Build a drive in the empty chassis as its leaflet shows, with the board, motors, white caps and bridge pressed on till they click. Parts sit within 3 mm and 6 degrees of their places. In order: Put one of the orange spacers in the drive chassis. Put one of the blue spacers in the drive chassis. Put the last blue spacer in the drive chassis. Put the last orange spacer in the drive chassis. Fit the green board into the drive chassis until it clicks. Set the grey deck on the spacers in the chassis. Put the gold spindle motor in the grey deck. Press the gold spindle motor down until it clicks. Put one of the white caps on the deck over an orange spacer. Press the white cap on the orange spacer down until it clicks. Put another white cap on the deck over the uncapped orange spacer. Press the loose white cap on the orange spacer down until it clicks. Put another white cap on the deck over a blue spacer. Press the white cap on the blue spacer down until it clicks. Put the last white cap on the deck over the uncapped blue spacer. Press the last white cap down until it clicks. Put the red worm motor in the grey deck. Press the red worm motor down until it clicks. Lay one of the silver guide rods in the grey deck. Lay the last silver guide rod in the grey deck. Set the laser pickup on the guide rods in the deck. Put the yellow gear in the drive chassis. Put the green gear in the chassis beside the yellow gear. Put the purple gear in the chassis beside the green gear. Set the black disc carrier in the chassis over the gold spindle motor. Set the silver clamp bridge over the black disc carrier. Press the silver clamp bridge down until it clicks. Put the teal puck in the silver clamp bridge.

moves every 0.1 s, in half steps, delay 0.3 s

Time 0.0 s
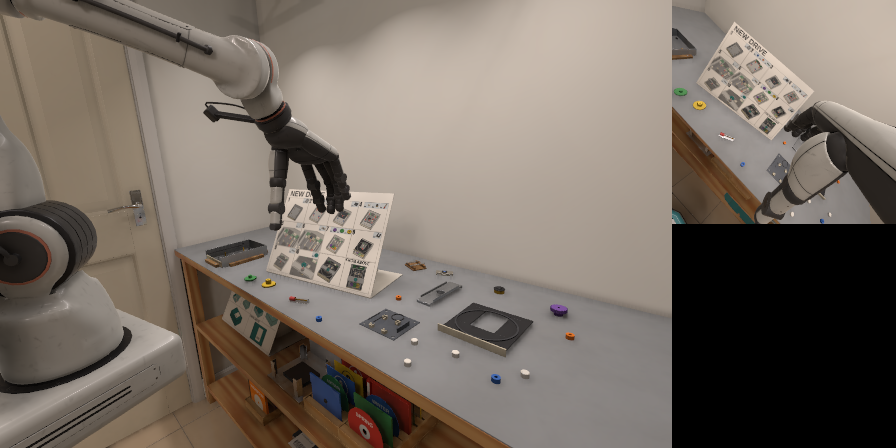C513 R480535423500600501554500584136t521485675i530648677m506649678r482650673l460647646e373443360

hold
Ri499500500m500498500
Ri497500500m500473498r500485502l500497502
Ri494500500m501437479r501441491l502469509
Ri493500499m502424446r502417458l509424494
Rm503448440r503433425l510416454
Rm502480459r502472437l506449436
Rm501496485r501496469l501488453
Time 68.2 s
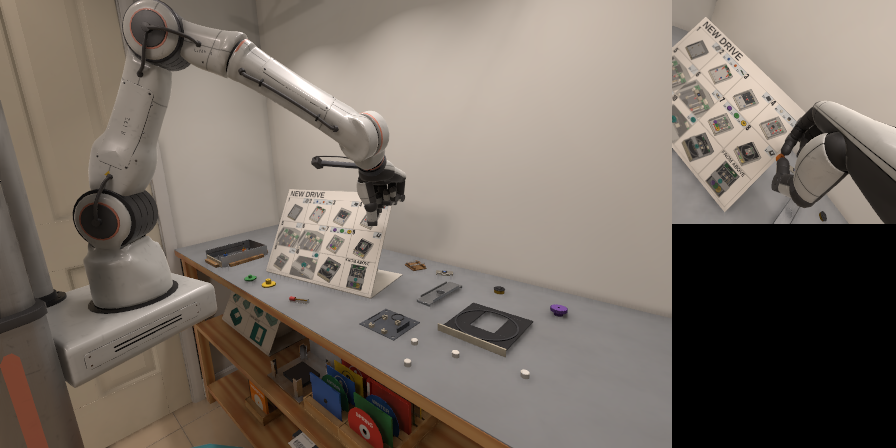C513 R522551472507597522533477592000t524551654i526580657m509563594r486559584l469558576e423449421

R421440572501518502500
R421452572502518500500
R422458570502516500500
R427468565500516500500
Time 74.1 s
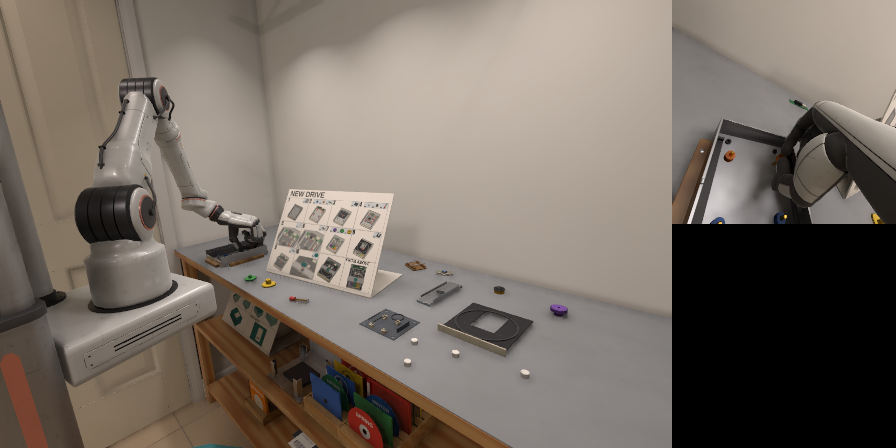C513 R413599570519598507593479530000t524551654i526580657m509563594r486559584l469558576e379466482

hold
hold
R500498498
hold
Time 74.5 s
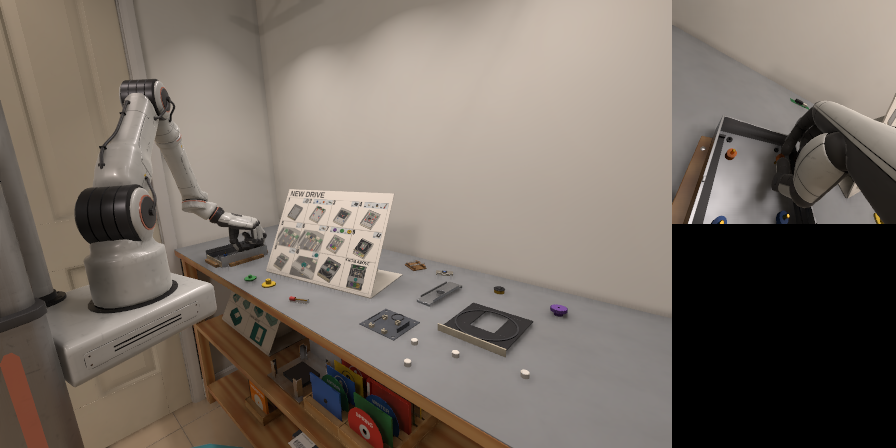C513 R413601569519598507593479530000t524551654i526579657m509563594r486559584l469558576e379467483

Rt500502499i500498500
Rt500501500i500499500
Rt500499500i500501500
Rt500498500i500502499
Rt500497500i500503500
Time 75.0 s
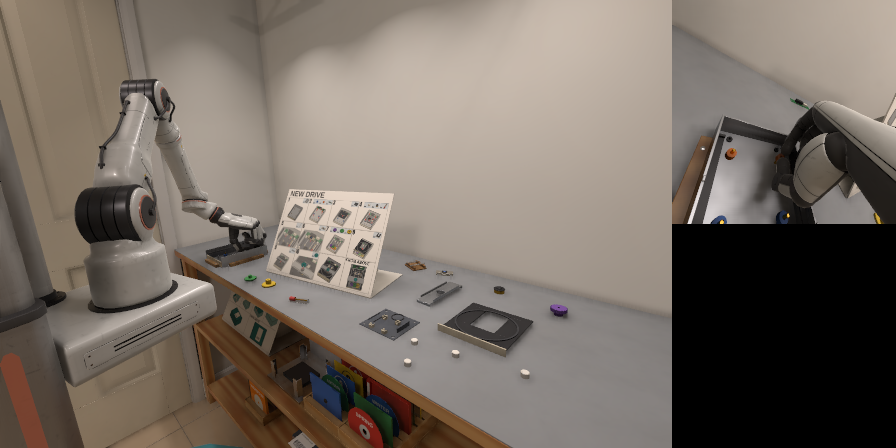C513 R413601569519598507593479530000t524551654i526579657m509563594r486559584l469558576e379467483

Ri499505500m500500503r500499503l501498503
Rr500500505l501498506
Rm500500503r500500505
Rm500500503r500501504l500500504
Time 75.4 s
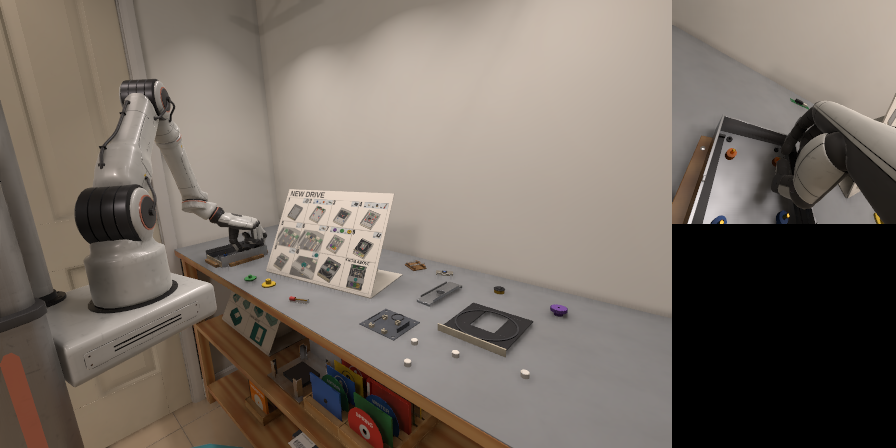C513 R413601569519598507593479530002t524549655i526582657m509563594r486559584l469558576e379467483

Rm500500503r500500503
Rm500500503r500499502
Rm500500503l501500501
Rm500500503r500499501
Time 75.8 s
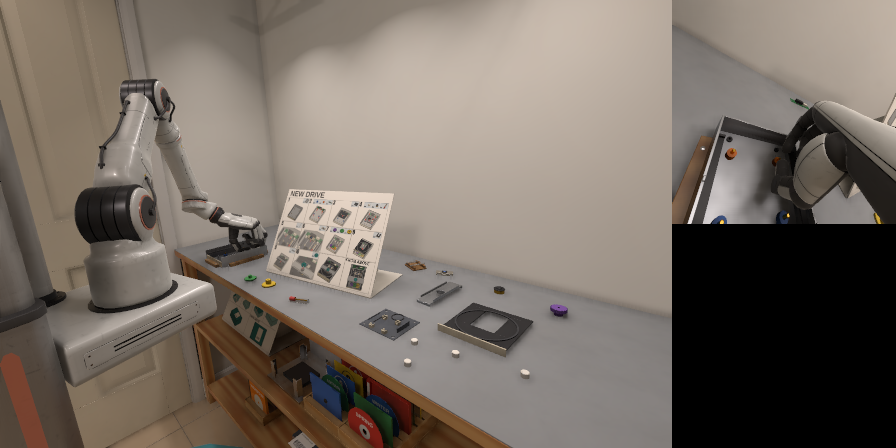C513 R413601569519598507593479530005t524548654i525585657m509563598r486559590l469556582e379467483

R500492498m500500503
R500482498
R500468498m500499502r500500501
R500452498l500500501
R500450498m499500502
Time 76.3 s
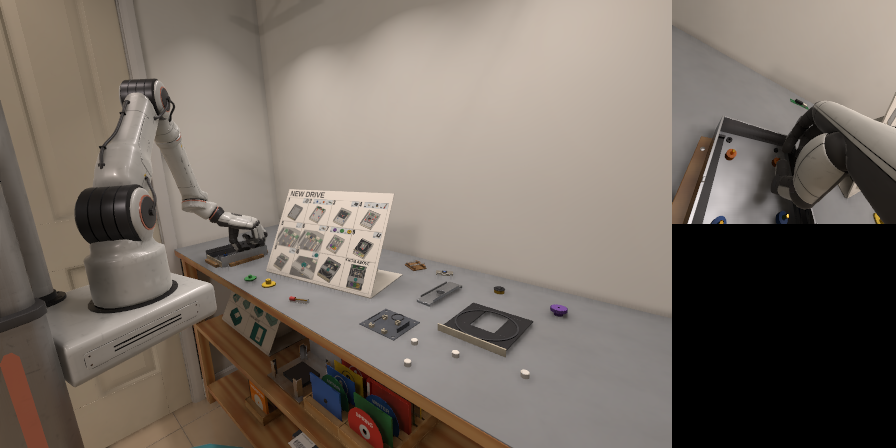C513 R413600570519598507593479530005t524548654i525585657m509562603r486557592l470556584e379467482

R501458496r500500501
R501474496
R500488498
hold
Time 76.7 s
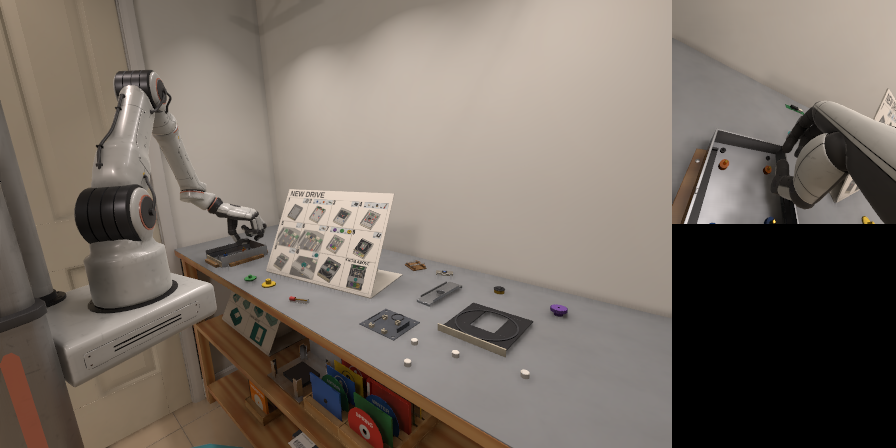C513 R413591570519598507593480531004t524548654i525585657m509562605r486557593l470556584e380462478

hold
hold
Rt501500501i500501502
Rt501492509i498512513
Rt499469521i496535521
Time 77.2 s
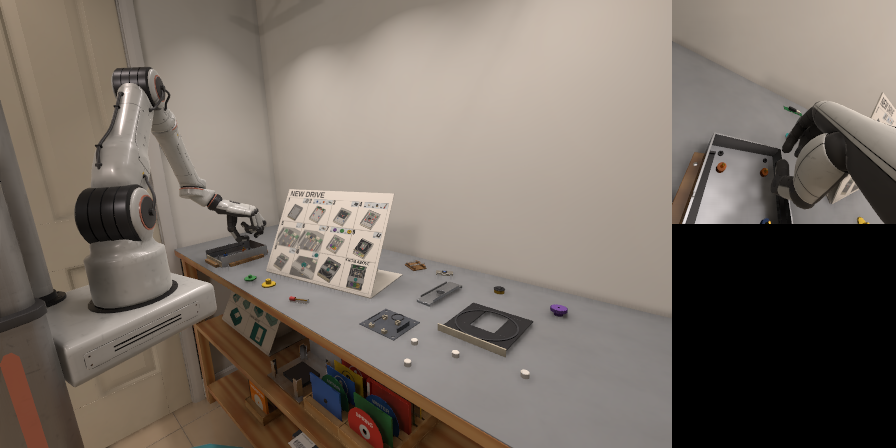C513 R413589569519598507593480531004t524548654i525586657m509562605r486557594l470556585e380461476

Rt500452520i497549516
Rt499450509i499540505
Rt497468499i500524498
Ri500511498
hold
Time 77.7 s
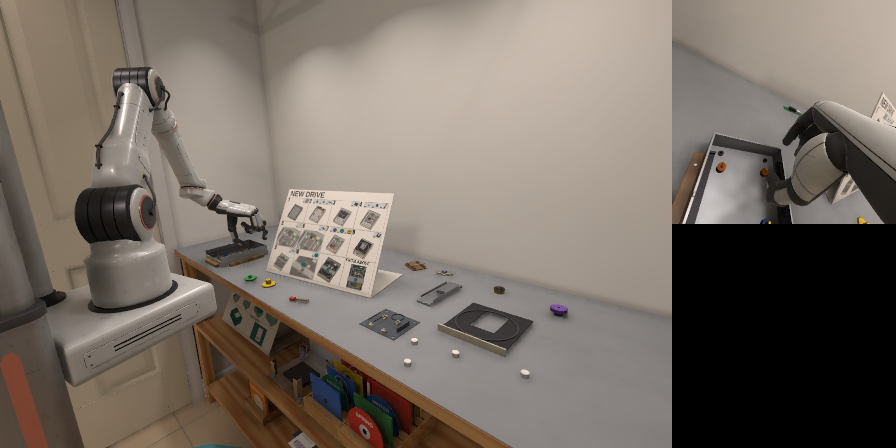C513 R413589569519598507593480531055t524517676i521623679m508562605r486557594l470556585e380461476

Rt500498500
hold
hold
hold
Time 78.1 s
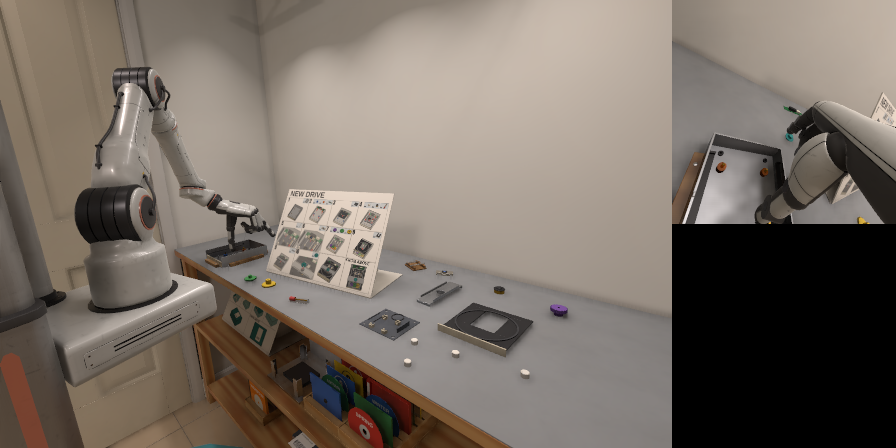C513 R413589569519598507593480531098t521485675i521646677m508562606r486557594l470556585e380461476

hold
R504492499t500505501i500494501
R512488503501504502500t500510501i500489501
R520486509503508503500t500514501i500490500
R530486513503512503500t500513501i500493499
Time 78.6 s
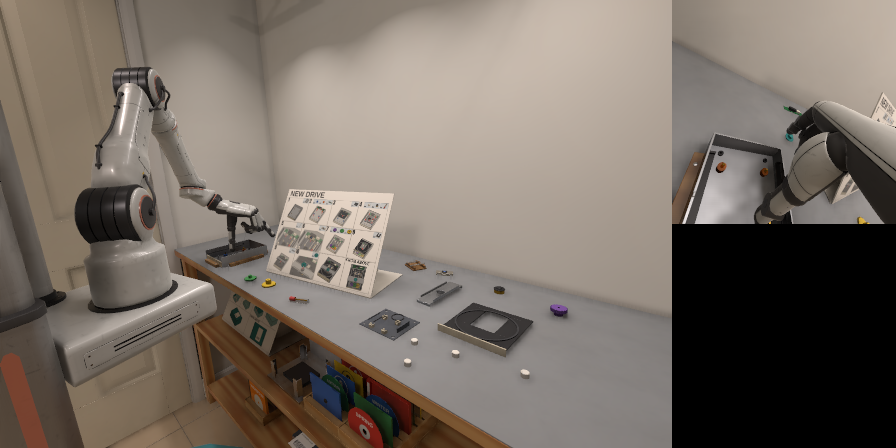C513 R413589569519598507593480531099t521484675i521646677m508562606r486557594l470556585e380461476

R541486518505516505500t500512500i500492499
R551488520507518506500t500512500i500489500
R555492521509520506500t500511500i500489500
R555492521509522506500t500511500i500488500
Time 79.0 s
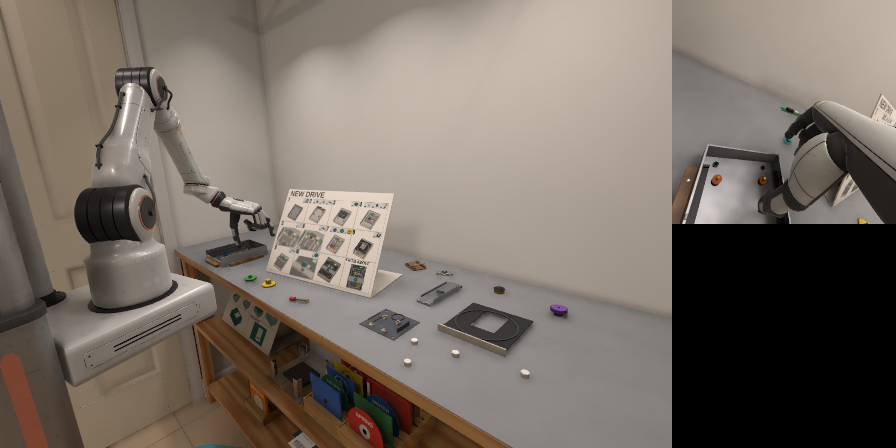C513 R417586572518598507595481525077t522499677i521632678m508562606r486557594l470556585e382461477

R555494519509522506500t500510500i500489500
R553494519509520504500t500509500i500488500
R554496517510520502500t500509500i500489500
R556496515510522502500t500509500i500495500
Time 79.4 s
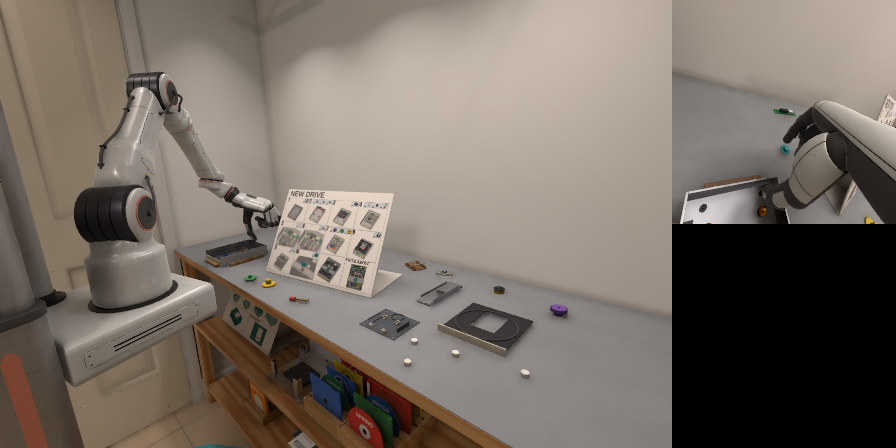C513 R428585577514598510598485509055t522514677i521618678m508562606r486557594l470556585e386464480

R556496513509522504500t500499500i500498500
R557496511511522505500t500503499i500493499m500500497r500500497l501500498
R557498509512520503500t500503500i500498500m501500500r500499500l501500500
R557500509510520500500t500504500i500498500r500499500
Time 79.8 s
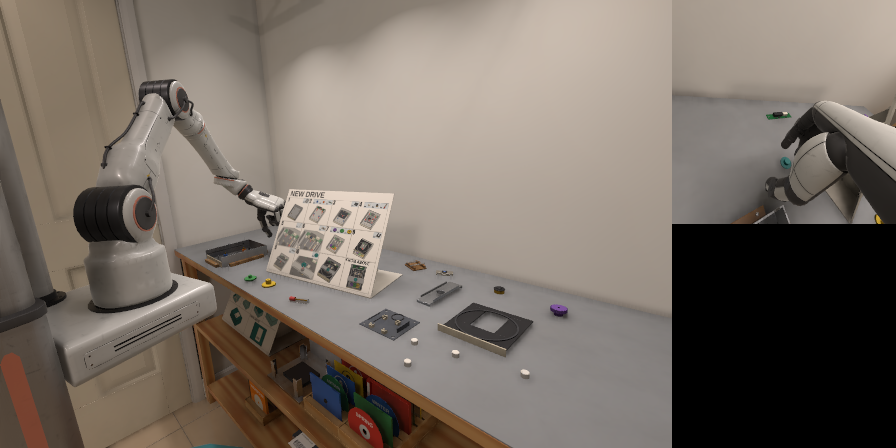C513 R439584582513598514599488493037t522526677i522605678m508562605r486557594l470556585e391468484

R558502506510522500500t500505500i500496500m500500497r500501497l500500498
R556502505512522503500t500501500i500499500m499500501r500501501l500500501
R557502503512522501500i499502500l500500501
R557502501510520500500m500500503
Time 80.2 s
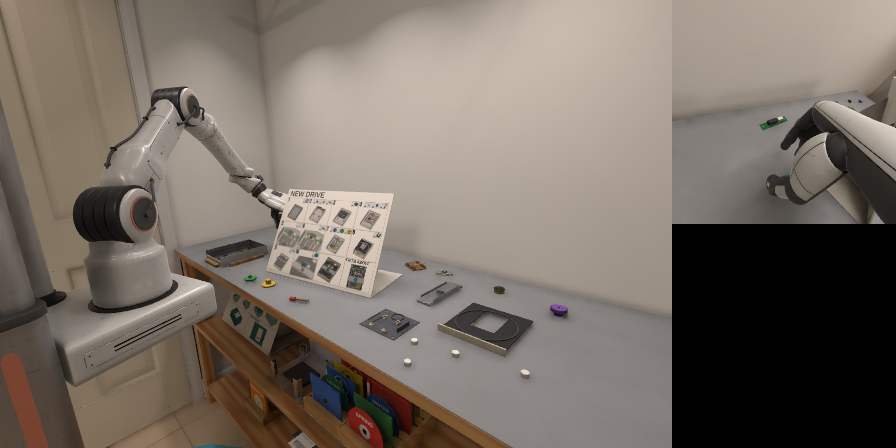C513 R452584585512597520597492476033t522528677i522603678m509562605r486557593l470556584e397473488

R558504499510520500500
R558502497510522500500
R556504497511522498500
R556508497511520498500
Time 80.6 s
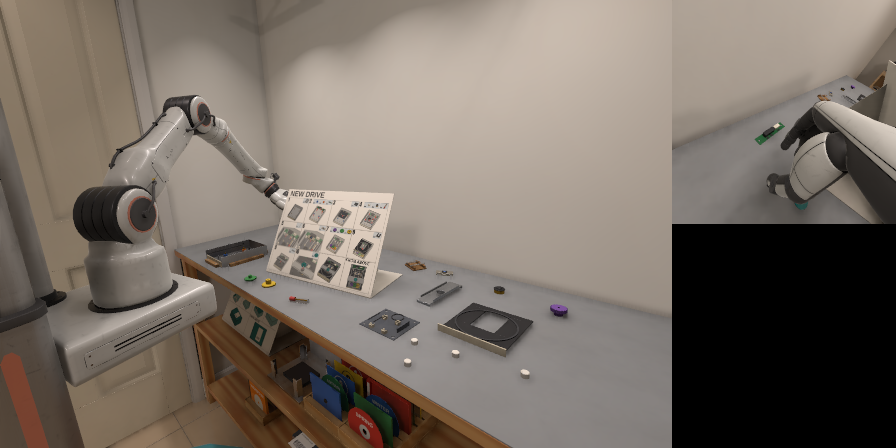C513 R464585587515596525592496460031t522530677i521603678m509562605r486557594l470556585e402478491

R555510494511520498500
R555510493511520498500
R555514493511520498500
R551518492509520496500
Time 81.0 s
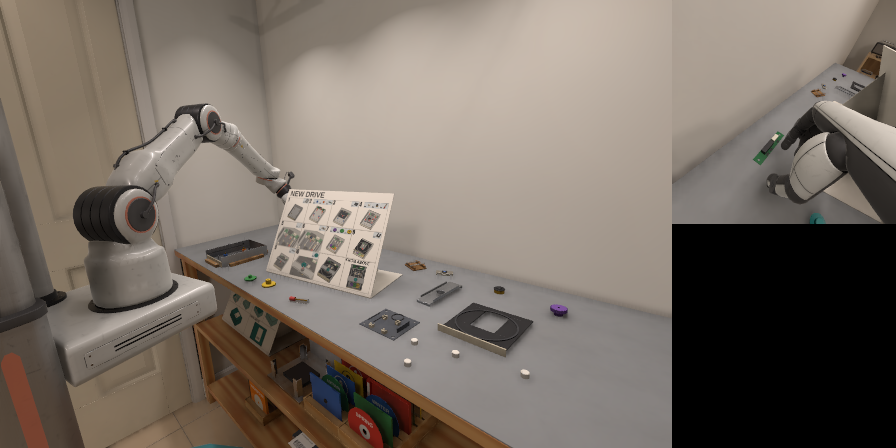C513 R477587587519594529584500446032t522530677i521603678m509562606r486557594l470556585e408483493

R541520491507516497500
R530520495507510497500
R519516496504506499500
R507514497
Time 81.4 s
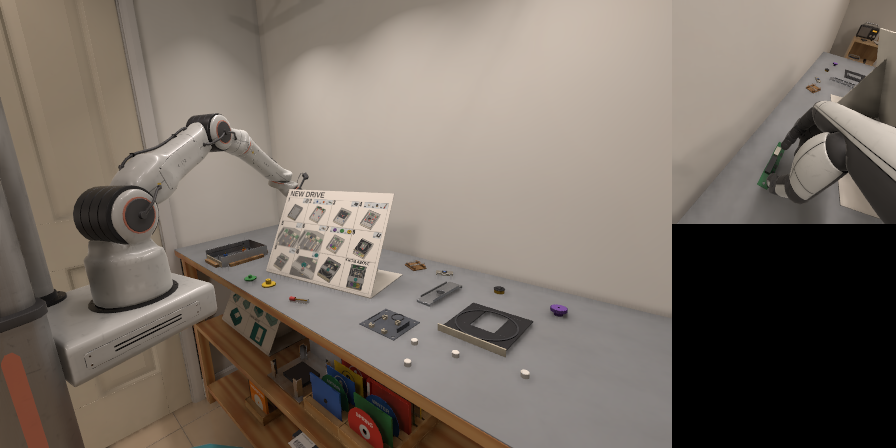C513 R489590586525591533575503434032t522530677i521603678m509562606r486557594l470556585e413490495

R502504499500502498500
hold
hold
R499504498
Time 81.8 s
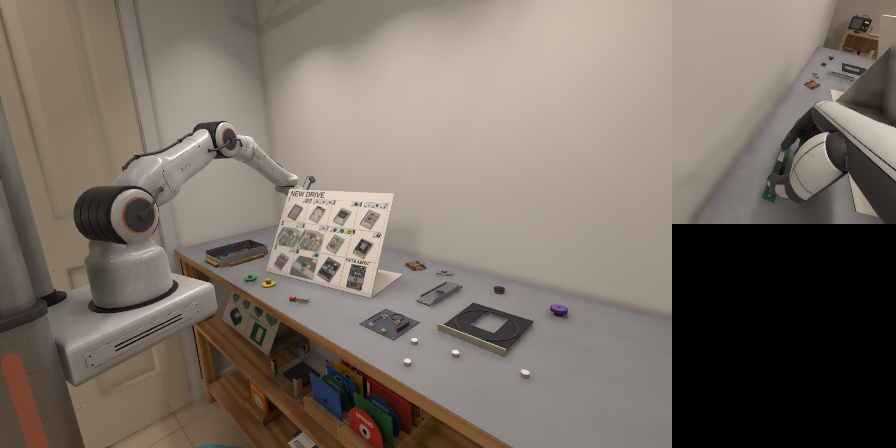C513 R493594586527590534571505430032t522530677i521603678m509562606r486557594l470556585e415494496

R499512498
R500514498
R500510498
R500506498
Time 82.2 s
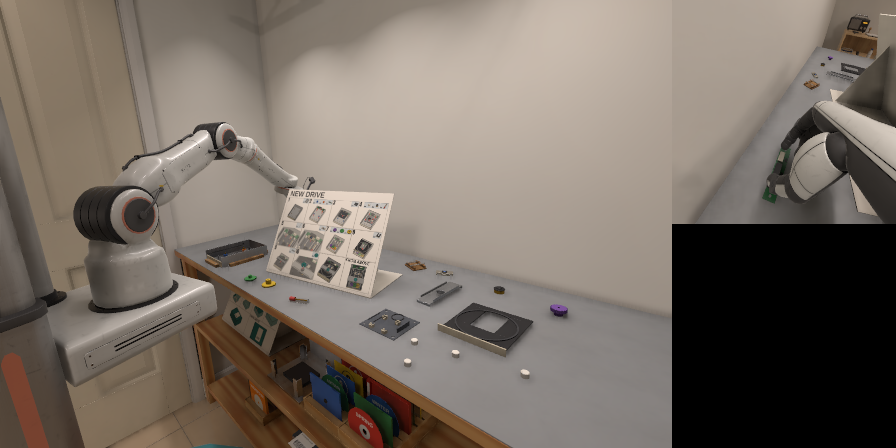C513 R494595586528590534571504429032t522530677i521603678m509562606r486557594l470556585e415495497

R500504498
hold
hold
Rt499503500i500497500
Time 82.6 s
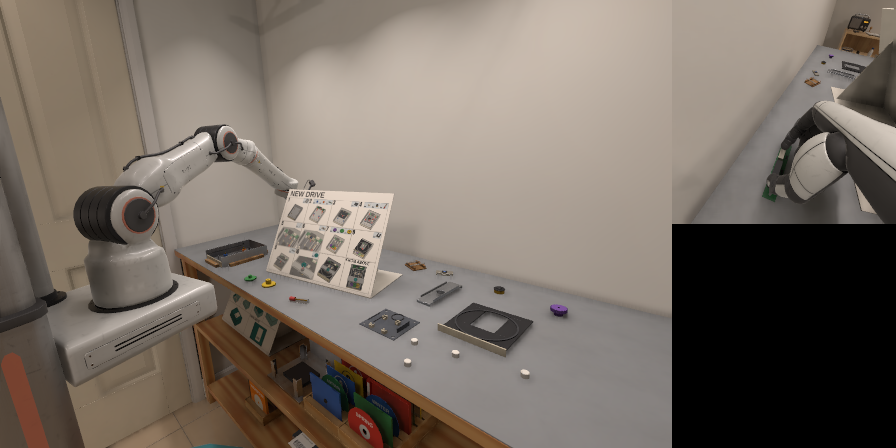C513 R494598586528590533571504429032t522530677i521603678m509562606r486557594l470556585e416497497

Rt499506500i500495500
Ri500495500
Rt500505500i500494500
Rt500505500i500499500
hold
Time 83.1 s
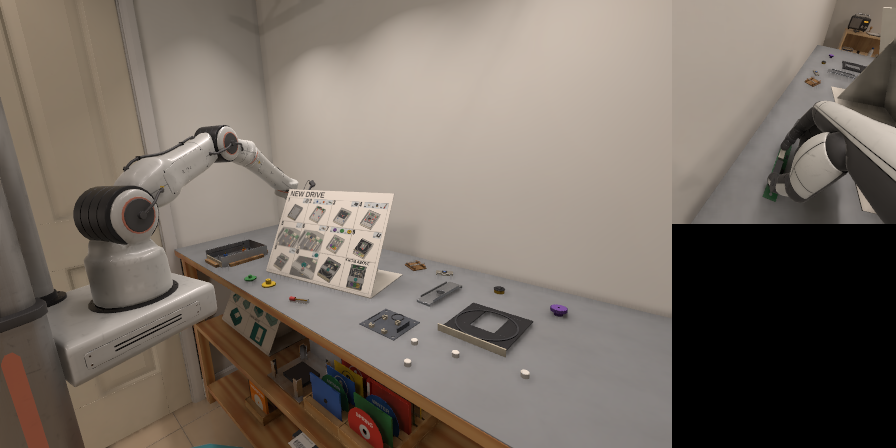C513 R494598586528590533571504430028t521532677i521601678m509561606r486557594l470556585e416497497

Rt500501500i500497500
Rt500503499i500493499m500500499r500500499l500500499
Rt500507498i501489498m500500496r500500496l500500496
Rt500510497i501488497m500499495l501501496
Rm500500495r500500496l501501496
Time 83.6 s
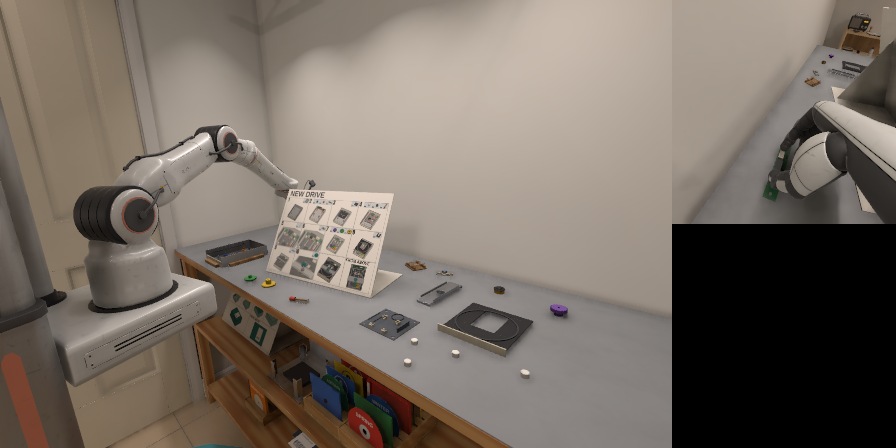C513 R494598586528590534571504430023t522536677i522599679m509561606r486557594l470556585e416497497

Rt500511498m500500495r500500496l501501496
Rm500500496r500500496
Rm500500496r500501496l500501497
Rm500500496r499501496l500501497
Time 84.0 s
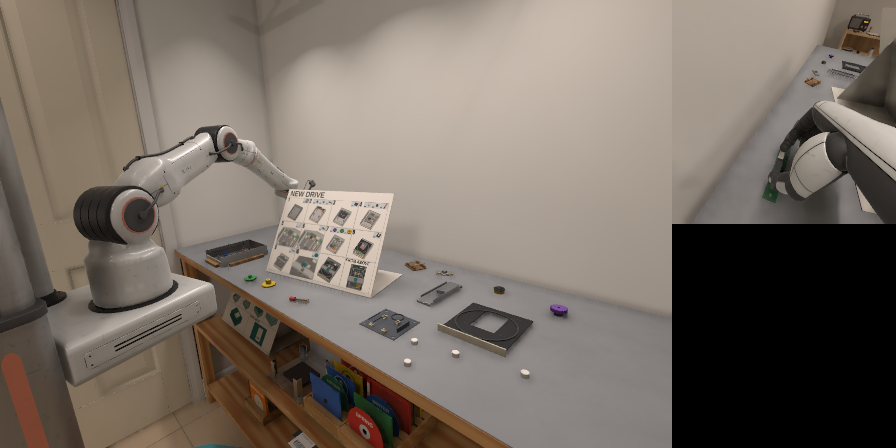C513 R494598586528590533571504429023t522535676i522598678m509561599r486557589l470557580e416497497

R500498498m500500496r499501496l500501497
R499486498m500500496r500501496l500501497
R495472497t500509498i501490498m500501497r500501497
R478456497t500506499i501493499m500502498r500502498
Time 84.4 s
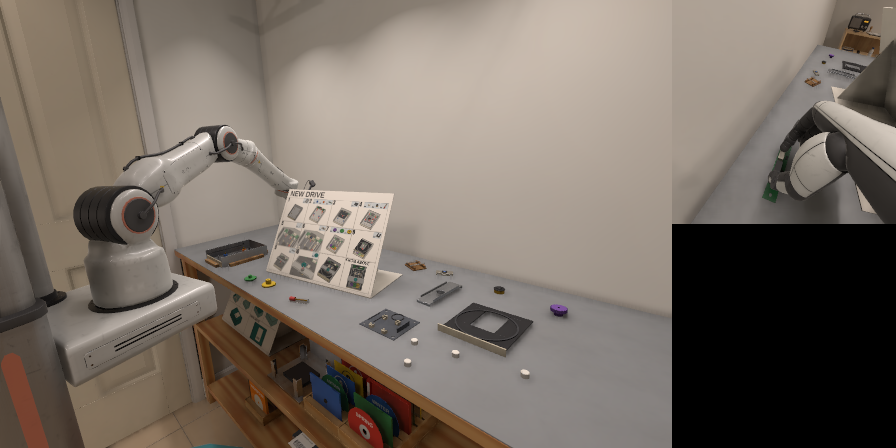C513 R494598586528590534571504430023t522535677i521598678m509561594r486558584l470558575e416497497

R454452495i501495499m500502501r499502501l501500501
R423456496500502500500i501494499m500500503r499501502l501499502
R403466493t501507499i501493499m500500502
R393476493498502501500t501508498i501492498
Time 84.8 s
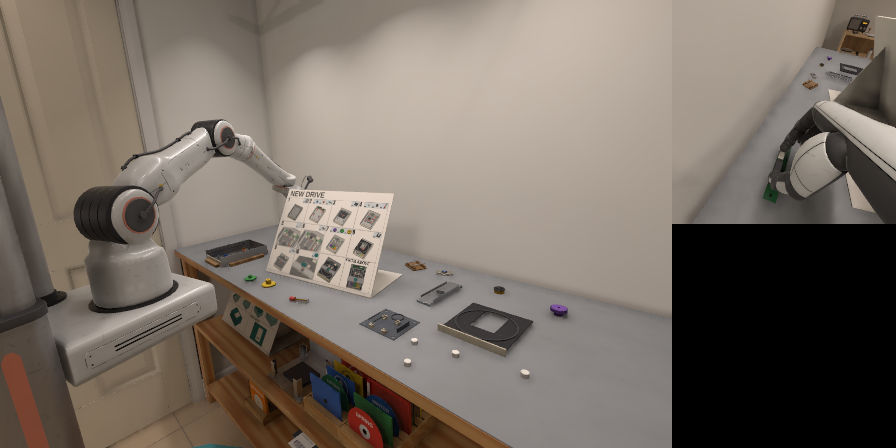C513 R492593586528590534571505430024t521535677i521598678m509563590r486559580l469559573e414493496

R389482492498504501500t501509498i501491498m500501498r500501498l500501499
R388486494t501510498i501490498m500501497l500501498
R388490494500502502500t501511498i501489498r500501498
R389492492499502504500r500501498
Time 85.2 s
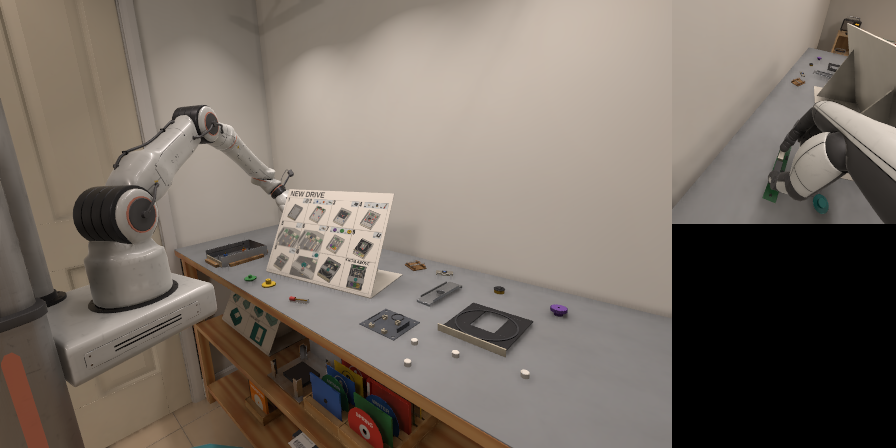C513 R469585584528590533570504429024t521535677i522597678m509563592r485560582l469558575e405483494

R389496492497504503500
R386498494
R388500494500502502500
R389504492500502502500
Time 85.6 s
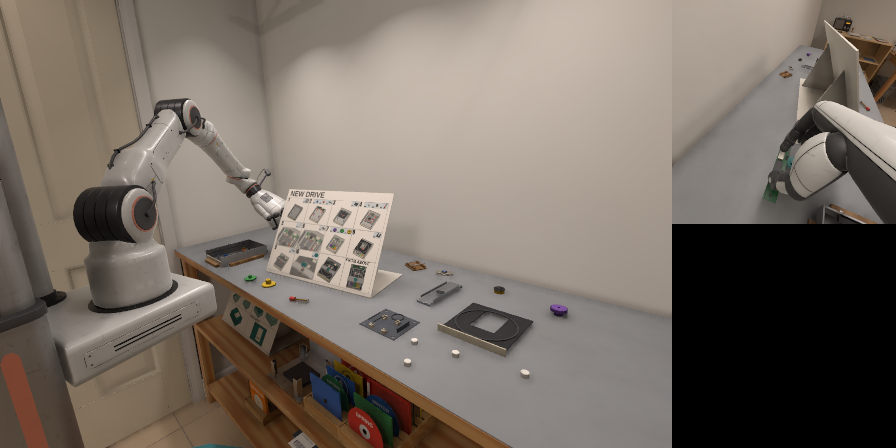C513 R445583583528590532568504427025t522535677i521597678m509564590r486561580l469559573e394478492

R393510493500502502500
R413520494500502502500
R441528496
R470532497
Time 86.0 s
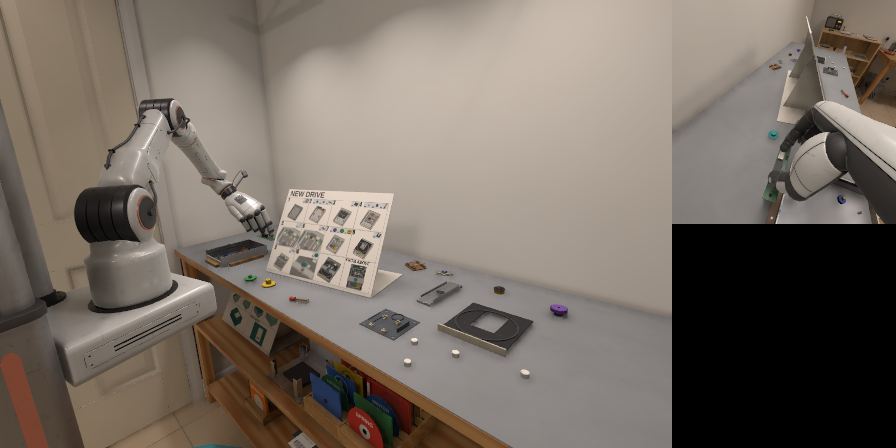C513 R421584582529591531567504426025t522535677i521597678m509564590r486561580l469559573e383478492

R490532498500500502500t500510498i501491498m500500499l500500499
R500526498t500509498i501492498
R503516497t500505499i500495499m500500501r500500501l501500501
R501508496m500499503r500499503l501499503
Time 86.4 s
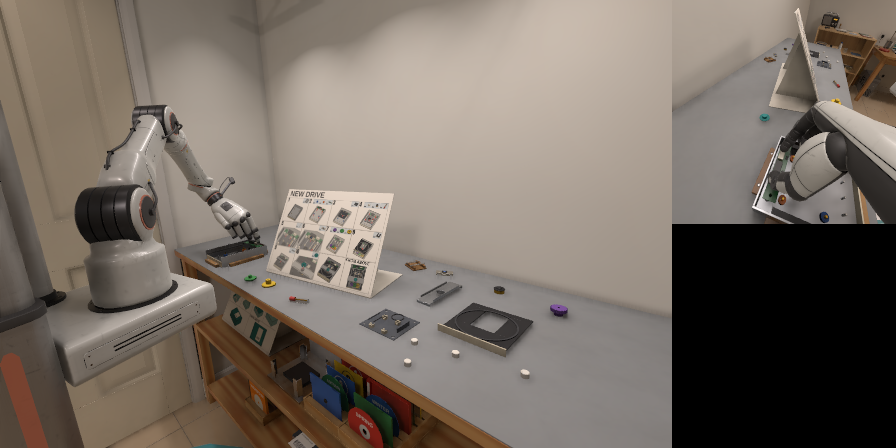C513 R410590581529591530566504425025t522535677i521597678m509564590r486561580l469559573e377481494

Rm500499504r500498503
Rm500499504r500499503l501499502
hold
hold
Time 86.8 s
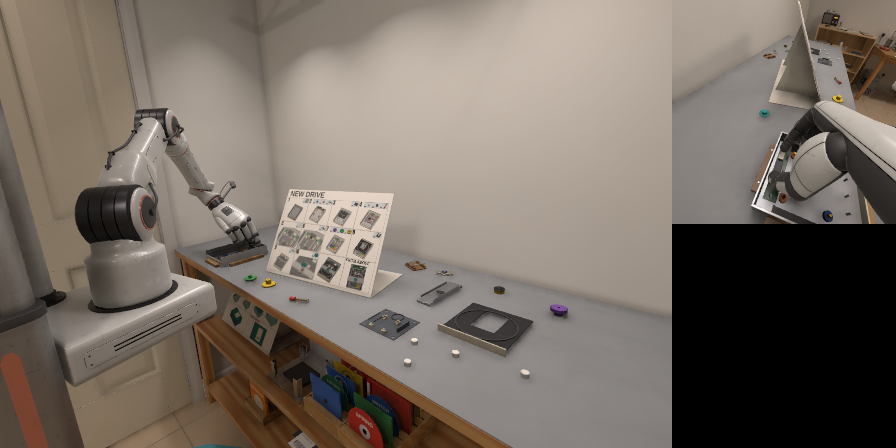C513 R410594581529591530566504425024t521535677i521598678m509563591r486561582l469558574e377483495

R501500502499500498500
R503502505496502493500
R503504505
R502506500t500506499i501494499m500500501r500499500l501500501
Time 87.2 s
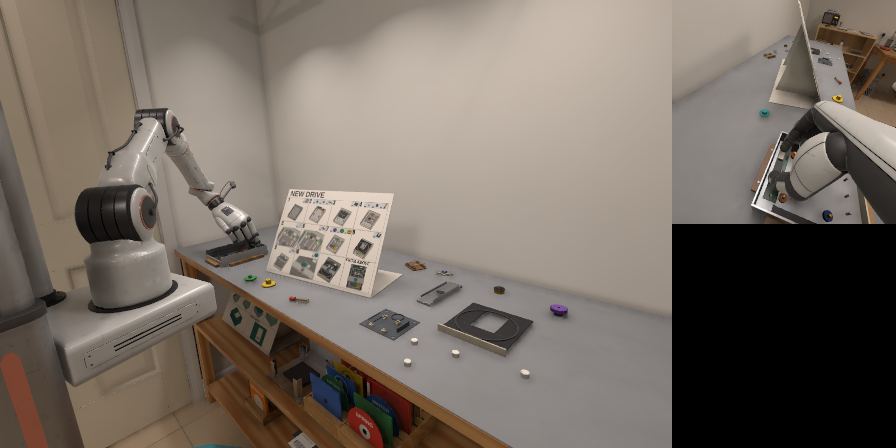C513 R410594581529591530566504425024t521535677i521598678m509562594r486560584l469558575e377483495

R500504498t500505499
R501506496
hold
hold
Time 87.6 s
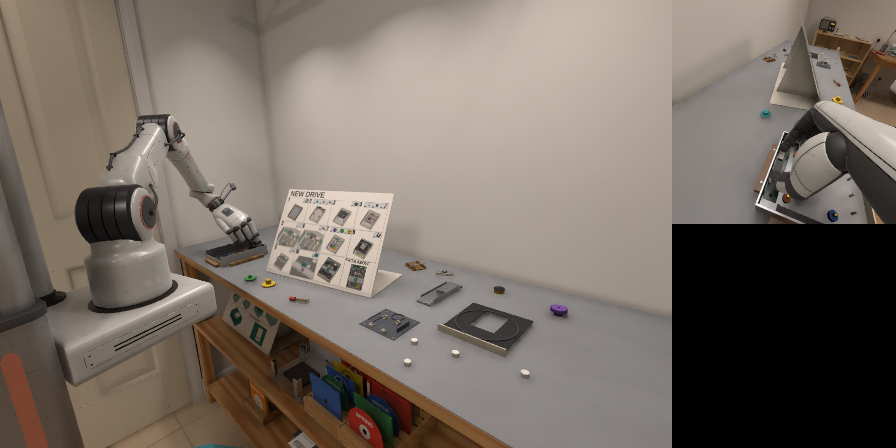C513 R410595582532591528566500425024t521535677i521598678m509562594r486559584l470557576e376487498

hold
R500502498
R500506498
R501510496
R501512496t500506499i501492498m500500499
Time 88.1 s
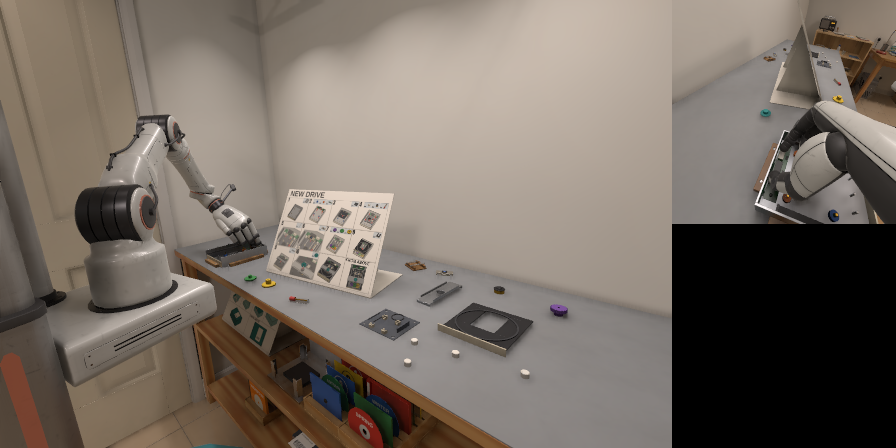C513 R410596582531591528566501425024t521535677i521598678m509562595r486559584l470557576e376487498

R501516496t500507499i501491498m500501498r500501498l500501499
R501518496t500508499i501490498m500501497r499501497l500501498
R501518496t500509499i501489498m500501497r499501497l500501497
Rt499510498i501488497m500501497r500501497
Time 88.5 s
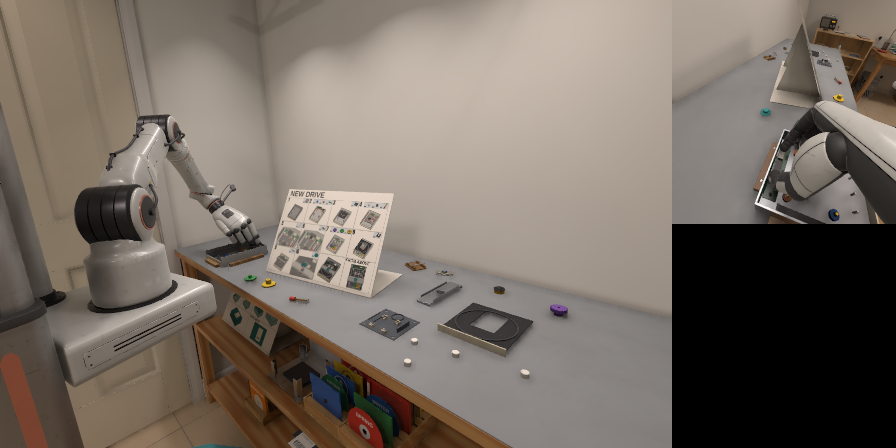C513 R410596582531590529566501425023t522536676i521598679m509562595r486559584l470557576e376487498

Rr500501498
R503518497498500500500l500501499
Rm500500499
hold
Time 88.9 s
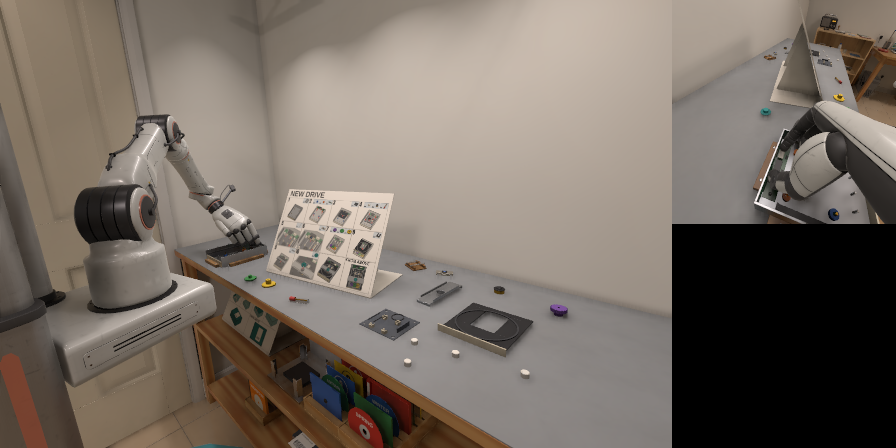C513 R410596582531590529566501425024t523536677i522599678m509564590r486560580l469559573e376487498

hold
R503510497
R503504497
R502498499
R502492499
R502492499t499506499i501491498m500499503r500499502l501499502
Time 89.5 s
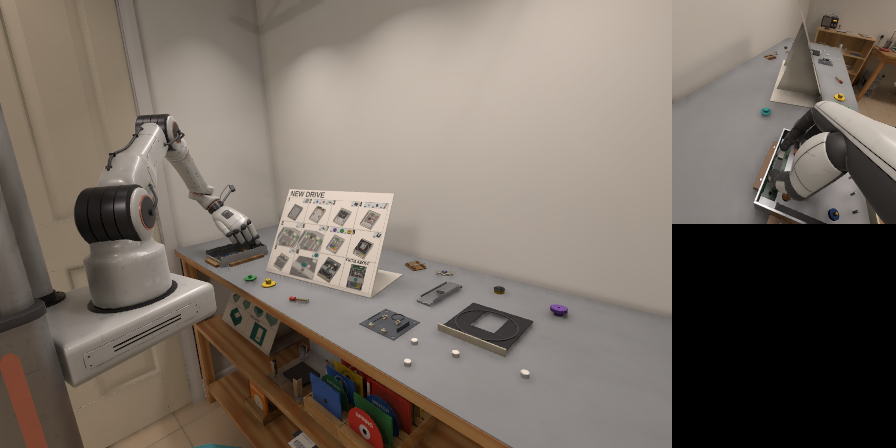C513 R410597582531590530566502425024t523536676i522599678m509564589r486561580l468560572e376487498

R502492499499500498500t499500500i500498500m500497510r500496505l502497507
Rt499496500i500503500m499500511r500497512l501498507
Rt500495500i500504500m500500508l500499504
Rm500500503r500500506l500499502
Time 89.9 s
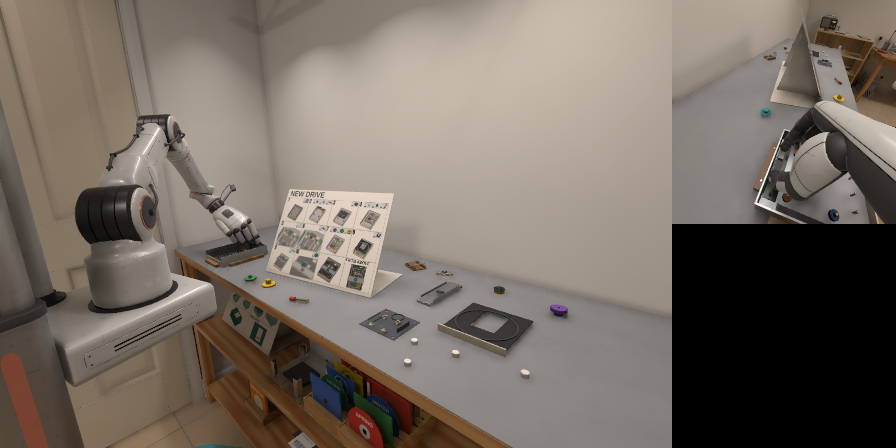C513 R410596582531591529566501425024t522536676i521598678m509564590r486560580l468559573e376487498

Rm500500503r500500503l500500502
Rm500500503l501500502
Rm500500503l501500502
Rm500500503l500500502
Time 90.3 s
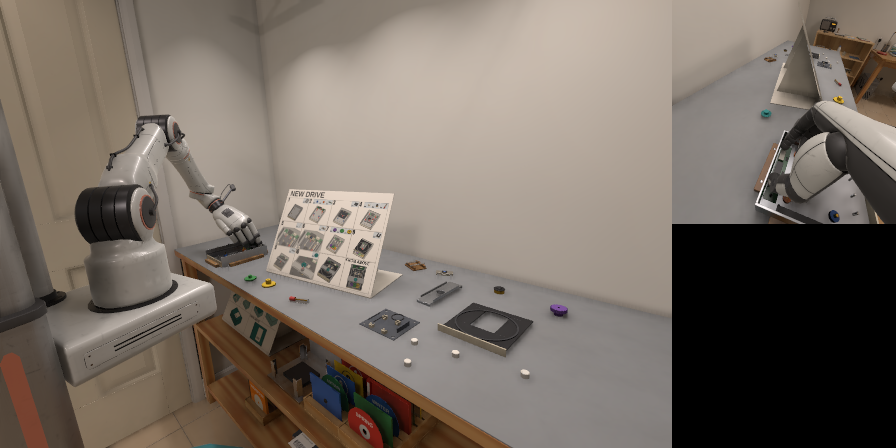C513 R410596582532590528566500425030t521531677i521602678m509562601r486557592l469557580e376487498

Rl500500502
Rl500499502
Rl501499501
Rl501499501
R500496498
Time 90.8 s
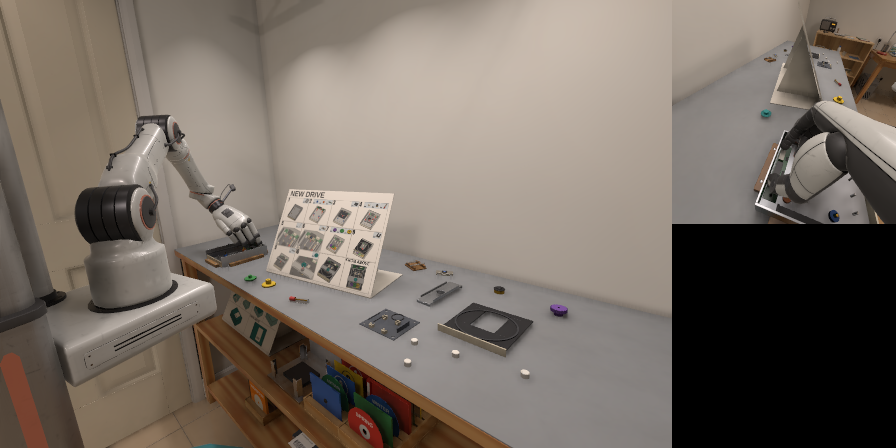C513 R410596582532590528566500425030t521531677i521602678m509562605r486557594l469556584e376487498

R500490498
R501484496
R501480496t500499500i500501500
R500474498
R500468498
R501460496
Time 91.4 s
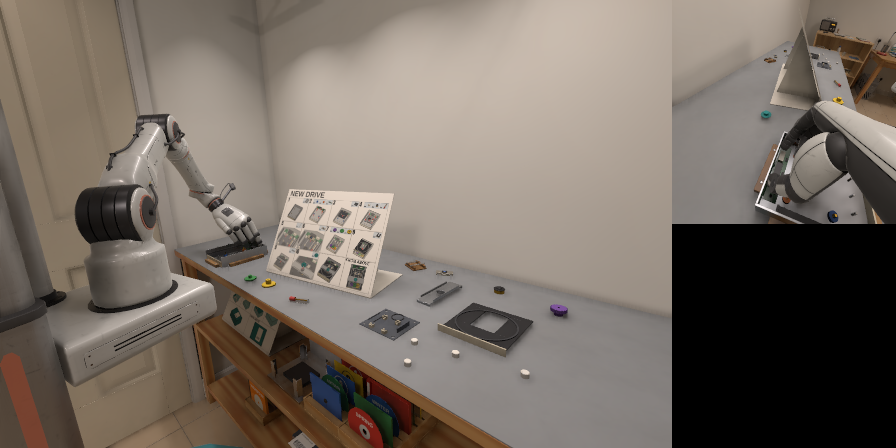C513 R410594582532590528566500425030t521531677i521602678m509562605r486557594l470555585e376486497

R504448493500498500500
R511420480500490500500
R519400461500484500500
R529402445500478500500
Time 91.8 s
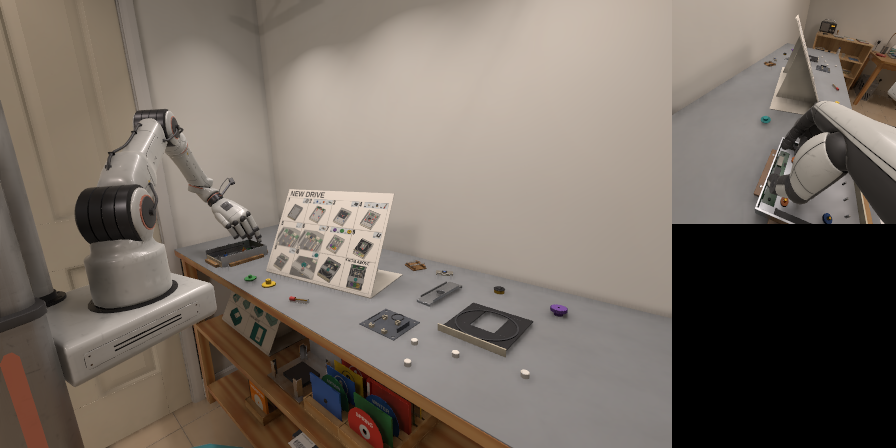C513 R410588582532590528566500425032t521530677i521603678m509562606r486557594l470555585e376483495

R536414436500472500500
R539428429500468500500
R543438424498466500500
R546446418498464500500
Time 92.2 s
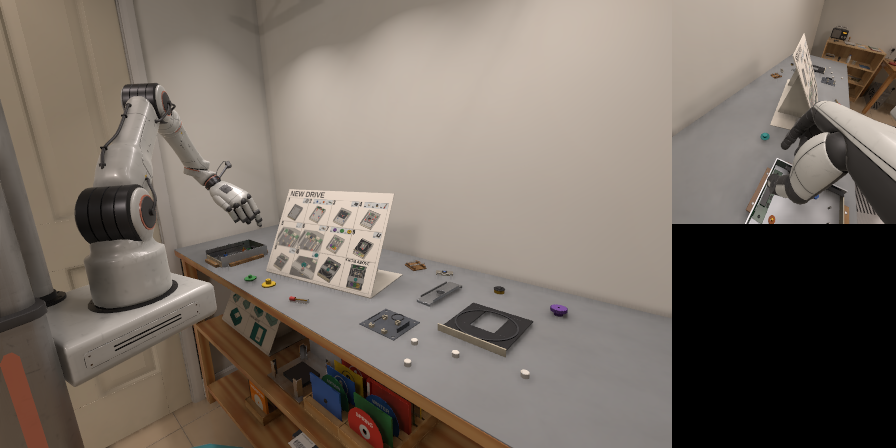C513 R413572577529590532573501431032t521530677i521603678m509562606r486557594l470555585e379466482

R546454418498462500500
R549458415498462500500
R553462414498460500500
R556466411498458500500
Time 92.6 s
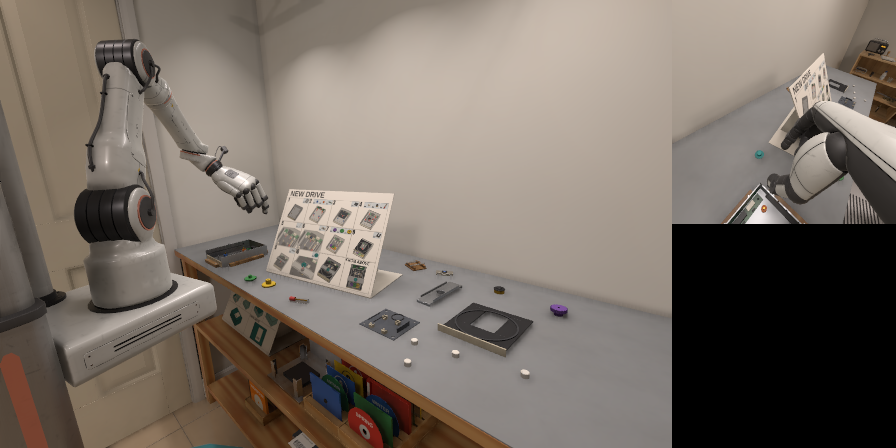C513 R423556560518590539590501456032t521530677i521603678m509562606r486557594l470555585e384449456

R556470412498460500500
R555474414498460500500
R549480425498464500500
R541486438500470500500
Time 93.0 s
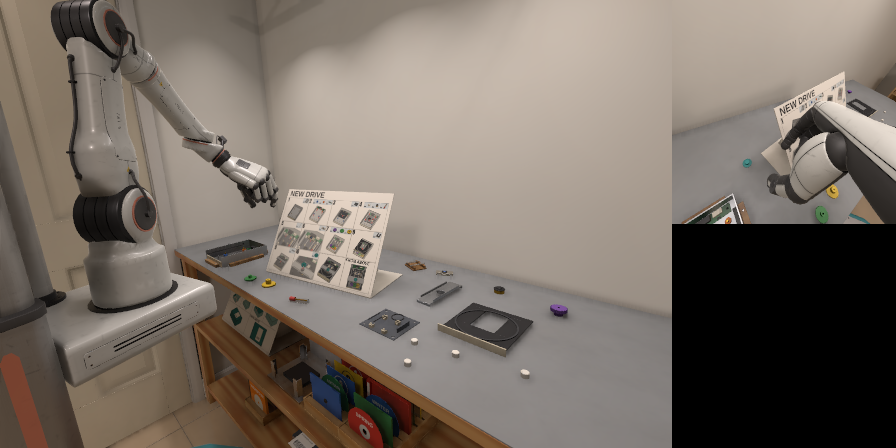C513 R434548542504591542599502486032t521530677i521603678m509562606r486557594l470555585e387441426

R531490454500478500500
R525492463498482500500
R522494468498486500500
R519496472499488498500
